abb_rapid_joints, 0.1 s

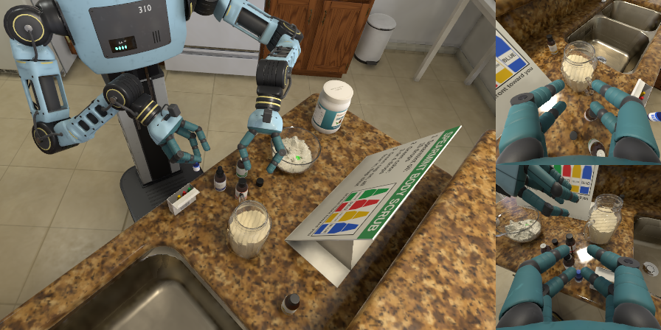R joints 24 15 -36 127 19 -80 106, 495 6 1072, 67 48 -56, 58 -82 -1, 23, tips 19 -20 131, 19 20 131, -19 11 128, -19 -10 129. L joints 57 47 -51 105 62 -58 102, 603 119 1084, 61 -47 -64, -61 -79 0, 37, tips 19 26 131, 19 -27 131, -19 -27 131, -19 27 131. Torso joints 751. Base. Camera 954 -166 1681, -49 35 -80, 50 86 7
T_ROB_R: MoveAbsJ [24.3,14.9,-36.1,127.4,18.6,-80.2,106.1], vmax, fine, tool0;
T_ROB_R: g_MoveTo 23.3;
T_ROB_R: Set_thumb [18.6,-19.8,130.8];
T_ROB_R: Set_index [18.6,19.8,131.1];
T_ROB_R: Set_middle [-18.6,10.7,128.5];
T_ROB_R: Set_ring [-18.6,-10.4,128.7];
T_ROB_L: MoveAbsJ [56.7,46.7,-51.1,105.5,61.6,-58.4,101.8], vmax, fine, tool0;
T_ROB_L: g_MoveTo 37.2;
T_ROB_L: Set_thumb [18.6,26.3,131.2];
T_ROB_L: Set_index [18.6,-27.1,130.9];
T_ROB_L: Set_middle [-18.6,-26.6,131.0];
T_ROB_L: Set_ring [-18.6,26.6,131.0];
Set_torso [751.2];
Set_base [0.0,0.0,0.0];

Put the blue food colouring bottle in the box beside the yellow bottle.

T_ROB_R: MoveAbsJ [21.9,22.1,-27.1,126.7,25.3,-76.4,103.3], vmax, fine, tool0;
T_ROB_R: g_MoveTo 23.7;
T_ROB_R: Set_thumb [18.6,-19.4,131.3];
T_ROB_R: Set_index [18.6,20.3,131.5];
T_ROB_R: Set_middle [-18.6,4.6,126.0];
T_ROB_R: Set_ring [-18.6,-4.3,126.2];
T_ROB_L: Set_thumb [18.6,26.2,131.2];
T_ROB_L: Set_index [18.6,-27.2,130.9];
T_ROB_L: Set_middle [-18.6,-25.9,130.3];
T_ROB_L: Set_ring [-18.6,26.7,131.4];
Set_base [0.1,0.0,0.0];
